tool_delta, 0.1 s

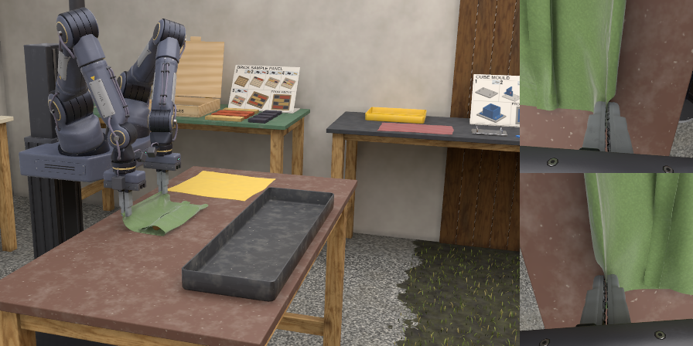R -377 572 1746, 1 100 0, 95 -1 -31, 2. L -306 572 1978, 0 100 0, -95 0 30, 2. Base. Camera 618, 0 25 97, 100 -1 0

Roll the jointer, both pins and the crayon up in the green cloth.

R499524478500500500498 L500476477500500500503
